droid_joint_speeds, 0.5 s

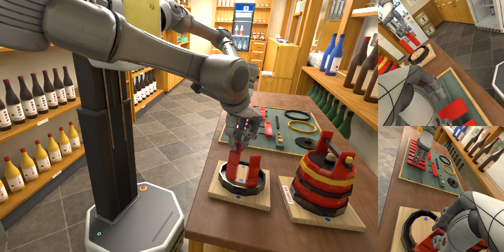R joints 63 72 -81 123 77 -36 -1, 554 -201 966, -1 -3 -100, 39 92 -3, 5, tips 17 38 134, 26 59 136, 7 60 135, -11 47 60. L joints 37 69 -65 124 79 -41 -28, 467 220 864, 0 0 -100, -14 99 0, 37, tips 14 -24 134, 26 -77 135, 6 -78 135, -11 -43 72. Torso joints 801. Base. Camera 642 -734 1267, -36 83 -43, 91 42 4

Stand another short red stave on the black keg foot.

[-0.09, -0.01, 0.00, -0.02, -0.06, 0.11, -0.01, 1.00, 0.000, 0.000, 0.000, 0.000, 0.000, 0.000, 0.000, 0.000, 0.000, 0.000, 0.000, 0.000, -0.03, -0.09, -0.04, -0.10, -0.02, 0.02, -0.09, 0.64, 0.000, 0.000, 0.000, 0.000, 0.000, 0.000, 0.000, 0.000, 0.000, 0.000, 0.000, 0.000, 0.000, 0.000, 0.000, 0.000]
